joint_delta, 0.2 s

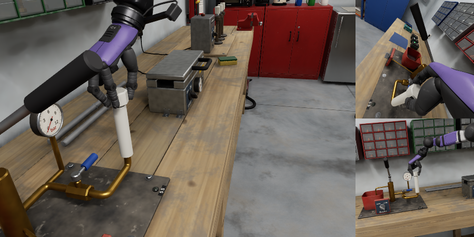R joints -25 59 34 -45 -55 4, 595 430 1099, 0 0 -100, 40 91 0, 29, tips 15 21 122, 24 62 123, 6 69 123, -8 29 64, -17 31 57. Torso joints 442. Camera 340 863 1306, 26 -84 -47, -96 -28 -4

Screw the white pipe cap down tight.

R491466567530473535485t501514497i499494499m500496499r500500499l502500500
